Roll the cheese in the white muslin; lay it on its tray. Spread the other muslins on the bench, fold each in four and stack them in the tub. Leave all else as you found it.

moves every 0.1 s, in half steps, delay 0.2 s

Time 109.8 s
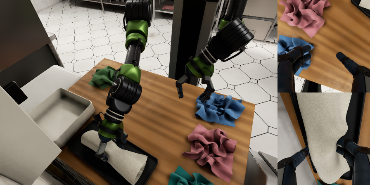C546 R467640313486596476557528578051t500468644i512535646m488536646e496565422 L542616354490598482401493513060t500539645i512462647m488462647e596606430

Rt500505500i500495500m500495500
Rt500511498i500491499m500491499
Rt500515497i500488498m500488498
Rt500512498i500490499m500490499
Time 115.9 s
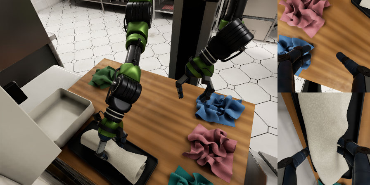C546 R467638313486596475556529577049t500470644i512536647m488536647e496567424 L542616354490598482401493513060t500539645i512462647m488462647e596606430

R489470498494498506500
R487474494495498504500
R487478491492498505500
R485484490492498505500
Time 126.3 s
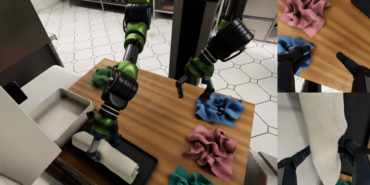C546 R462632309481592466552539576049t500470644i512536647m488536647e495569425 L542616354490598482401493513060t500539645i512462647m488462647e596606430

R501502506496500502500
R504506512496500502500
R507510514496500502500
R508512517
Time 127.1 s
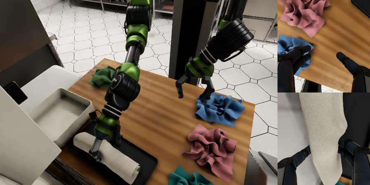C546 R463635310479591463551542575049t500470644i512536647m488536647e496573428 L542616354490598482401493513060t500539645i512462647m488462647e596606430

R509508520499500502500
R510508521
R511504519
R510504518
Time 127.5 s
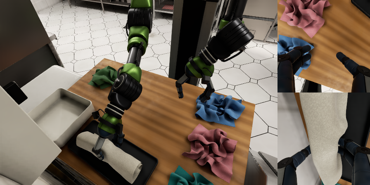C546 R464637312479590462551543574049t500470644i512536647m488536647e497576431 L542616354490598482401493513060t500539645i512462647m488462647e596606430

R508502517
R506500513
hold
hold
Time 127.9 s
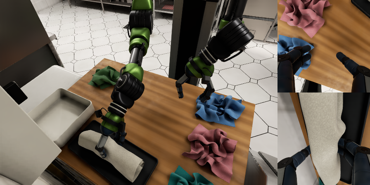C546 R465639315478590462551544574049t500470644i512536647m488536647e498579434 L542616354490598482401493513060t500539645i512462647m488462647e596606430

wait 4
R501496503
hold
hold
hold
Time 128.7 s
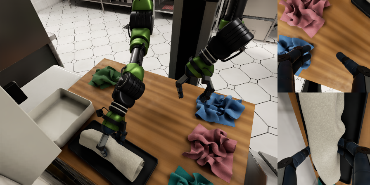C546 R466639315478590462551544574049t500470644i512536647m488536647e498580434 L542616354490598482401493513060t500539645i512462647m488462647e596606430

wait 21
Ri500476494m500477494
Rt500523493i500478495m500479495
Rt500522494i500479496m500480496
Rt500517496i500483497m500484497
R500500504t500513497i500486497m500487497
Rt500511498i500488498m500488498
Rt500503500i500493499m500493499
Rt500494501i500500499m500501500
Rt500493501i500502500m500502500
Rt500493501m500503500
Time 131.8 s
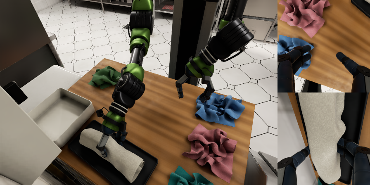C546 R466639316478590462551544574051t500468645i512536647m488536647e498580434 L542616354490598482401493513060t500539645i512462647m488462647e596606430

Rt500496500m500502500
R502498504t500499500
Rt500499500i500502500m500502500
Rt500498500i500503500m500503500
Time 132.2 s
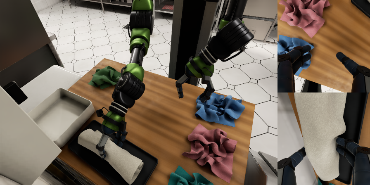C546 R466639316478590462551544574060t500461646i512538647m488538647e498580434 L542616354490598482401493513060t500539645i512462647m488462647e596606430

hold
hold
Rt500498500i500502500
R500498504t500497500i500503500m500503500
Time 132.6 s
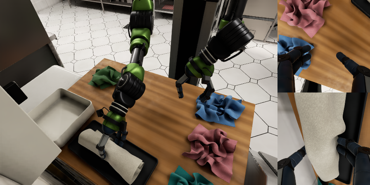C546 R466639316478590462551544574065t500459646i512540647m488540647e498580435 L542616354490598482401493513060t500539645i512462647m488462647e596606430

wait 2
Rt500498500i500502500m500502500
R500494504
R501490506501500498500t500498500i500502500m500502500
R503482509504500498500t500498500i500502500m500502500
R504474512505500496500m500502500
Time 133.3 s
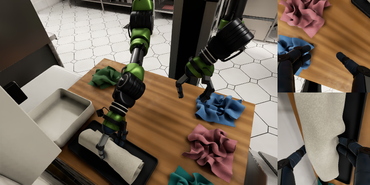C546 R466639316478590462551544574071t500455646i512543647m488543647e498580435 L542616354490598482401493513060t500539645i512462647m488462647e596606430

R507468514508500495500i500502500
R509464515509500494500t500499500i500501500
R510462518510500495500
R510462518510500495500
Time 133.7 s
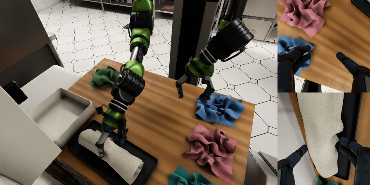C546 R467636317480591464552541575074t500454646i512545647m488545647e498581436 L542616354490598482401493513060t500539645i512462647m488462647e596606430

R510462518509500494500
R508464517509500494500
R506470516508500495500
R506476513507500497500
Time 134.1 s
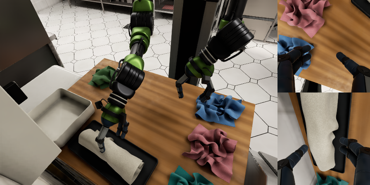C546 R468631320482593469553536577075t500453646i512546647m488545647e498582437 L542616354490598482401493513060t500539645i512462647m488462647e596606430

R503482509504500498500
R503490507
hold
hold
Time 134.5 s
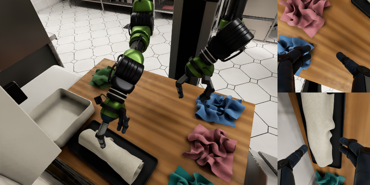C546 R469627322484595473553532579075t500453646i512546647m488545647e498582437 L542616354490598482401493513060t500539645i512462647m488462647e596606430

hold
R497492515 L498498506i500501500
R496484528501500498500m500499500 L496500509m500501500
R493474552501502498500t500504500i500497500m500497500 L490500515t500496500i500503500m500503500
R490466572504502498500t500503500 L486502522501500498500t500498500i500502500m500502500
